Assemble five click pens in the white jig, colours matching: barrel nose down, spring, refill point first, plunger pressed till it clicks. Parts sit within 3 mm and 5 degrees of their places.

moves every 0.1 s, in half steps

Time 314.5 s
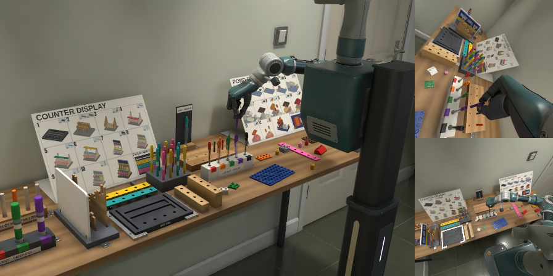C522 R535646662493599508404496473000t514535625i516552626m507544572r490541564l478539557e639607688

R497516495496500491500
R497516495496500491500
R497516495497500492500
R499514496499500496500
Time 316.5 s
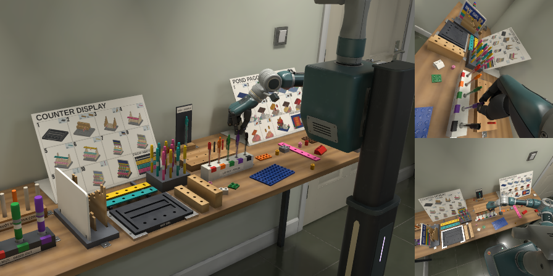C522 R536661661496600507404498473000t514535625i516552626m507544572r490541564l478539557e640614686

hold
hold
hold
hold
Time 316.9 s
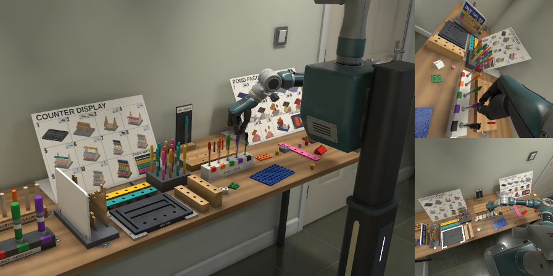C522 R536661661496600507404498473000t514535625i516552626m507544572r490541564l478539557e640614686

hold
hold
hold
Rt501503499
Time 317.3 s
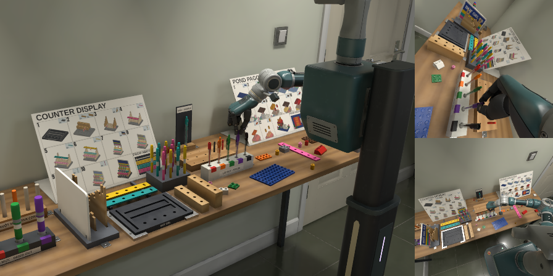C522 R536661661496600507404498473000t514535625i516552626m507544572r490541564l478539557e640614686

Rt500501500
Rt500499500i500501500
Rt500499500i500503501
Rt500499499i499504501
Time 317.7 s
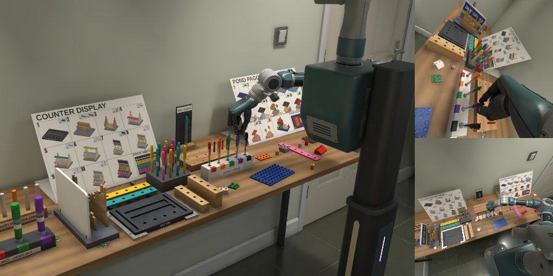C522 R536661661496600507404498473001t514532626i517552626m507544572r490541564l478539557e640614686

Rt500499500i499505501
Rt500495499i498511500m500500501r500500501l500500501
Rt501496499r500500502
Rt501499499m500500502l500500502
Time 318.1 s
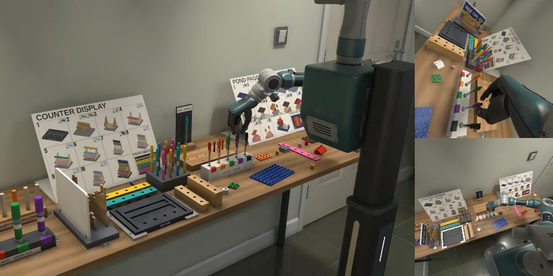C522 R536661661496600507404498473010t515528624i515562626m507544573r490541565l478539558e640614686

Rt501502500i500503499
Rt500502500
hold
R498494497l501500500
R498478497
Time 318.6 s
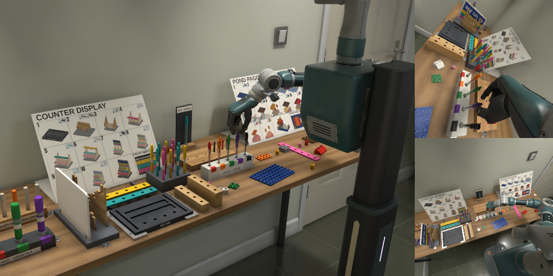C522 R536660661496600507404498473008t515530624i515563625m507544574r490541566l478539559e640614686

R497466502
R486464515501500502500
R473480531
R457512550e471502501
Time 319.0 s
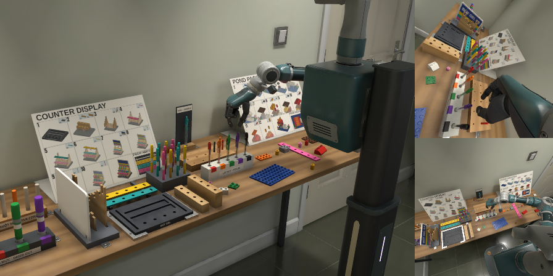C522 R533654665495600507404497473008t515530624i515563625m507544574r490541566l479539559e638611687

R449540563e462512498
R447556564501500502500e459520494
R451562562
R456566556
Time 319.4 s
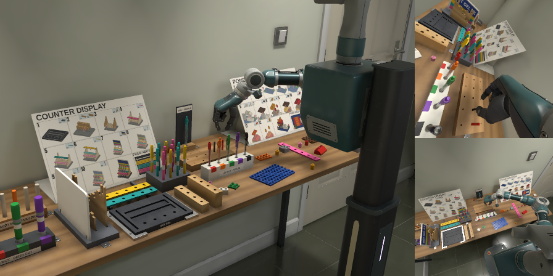C522 R522665679495600507404497473008t515530624i515563625m507544574r490541566l479539559e629615686

R465562544
R475550527
R488534514502500503500
R497516502
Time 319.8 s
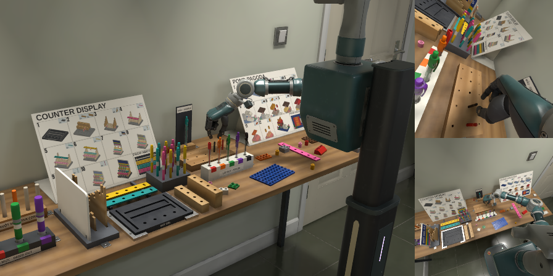C522 R516676686494600507404496473008t515530624i515563625m507544574r490541566l479539559e622620684

hold
hold
hold
R498508497
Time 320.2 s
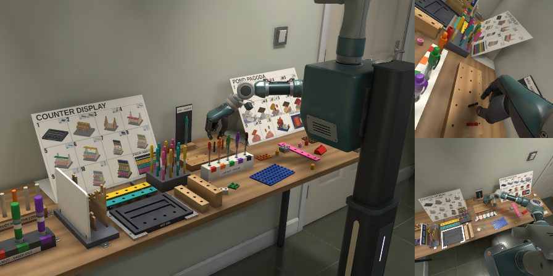C522 R516677686493599507404495473008t515530624i515563625m507544574r490541566l479539559e623621684

R499518496
R499522496
R500520497
R500520497
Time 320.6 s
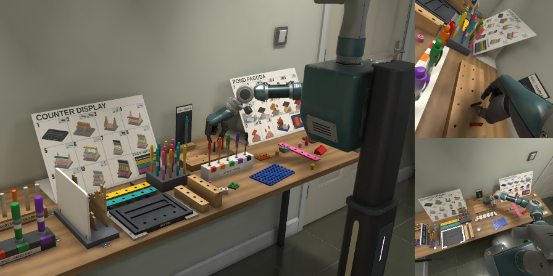C522 R516681686493599507404495473008t515530624i515563625m507544574r490541566l479539559e622623683

R500516497
R500508497
hold
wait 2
Rt500505500i500496500
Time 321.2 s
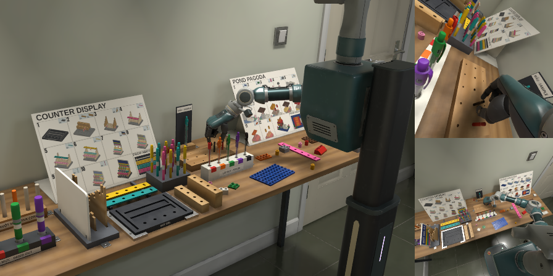C522 R516683686493599507404495473008t515530624i515563625m507544574r490541566l479539559e622624682

hold
Rt500505500i500495500
Rt500505500i501495500
Rt500505500i501495500
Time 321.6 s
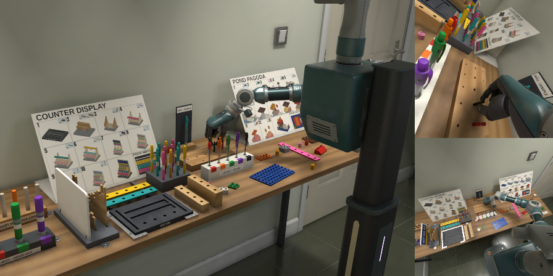C522 R516683686493599507404495473000t515536625i516558625m507544574r490541566l479539559e622624682

Rt500505500i501495500
Rt500502499i500498499
Rm499500498r500500499l500500499
hold
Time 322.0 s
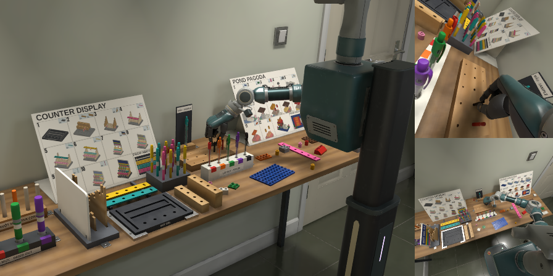C522 R516683686493599507404495473000t515537625i516556626m506544574r490541565l479539559e622624682

Rm500500498r500500498l500500499
hold
hold
R498486497
R499472496
